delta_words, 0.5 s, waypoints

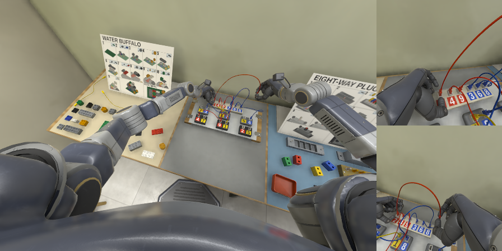R 327 480 444, -42 89 21, 34 -6 94, 1, tips 19 34 107, 19 55 108, 6 45 63, -10 43 56, -22 42 51. L 159 618 526, 64 73 -24, -26 -8 -96, 17, tips 17 -25 106, 17 -70 108, 7 -44 73, -10 -41 63, -22 -40 58. Base. Camera 669, 0 87 49, 100 0 0

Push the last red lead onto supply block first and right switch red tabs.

R right 0 tipaway 0 close 1t501508496i502492496m500499501r500500500l500500500 L left 6 up 5 away 1 tipaway 0 close 1t500500500i500500500m500500501r500501503l501500501 B500500500
